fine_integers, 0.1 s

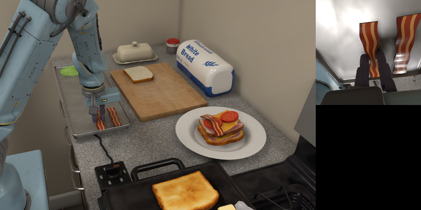R 361 202 30, 1 1 -100, 100 2 1, 14. Base. Camera 226 -695 626, 30 80 -52, 94 -35 1
36093,20206,3040,-21962,-22449,-130,1442,0,0,0

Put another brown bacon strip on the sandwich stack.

36091,20205,3640,-21958,-22463,-160,1364,0,-21,0
